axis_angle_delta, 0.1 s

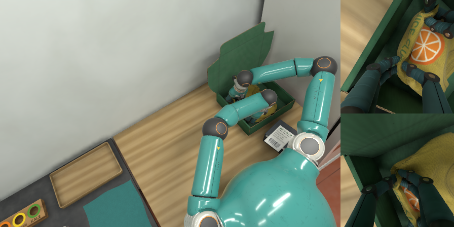R 520 -275 40, 24 1 -97, -33 -94 -9, 0, tips 0 -7 146, 12 9 147, -12 11 146. L 392 -272 38, 26 4 -96, 47 -88 9, 0, tips 0 16 144, 12 -1 147, -12 -1 145. Base. Camera -66 297 1189, 52 -19 -83, -54 -83 -15

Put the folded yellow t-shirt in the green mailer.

right position: 0.0 0.1 -0.2; rotation: 0.92 -0.40 -0.01 0.4; gripper: 0.0; thumb: 0.0 3.0 -1.9; index: 0.0 -2.5 -1.3; middle: 0.0 -2.2 -1.0
left position: 0.0 0.0 -0.2; rotation: 0.82 -0.57 -0.05 0.2; gripper: 0.0; thumb: 0.0 -2.6 -1.4; index: 0.0 2.3 -1.4; middle: 0.0 1.9 -1.1
base: 0.0 0.0 0.0
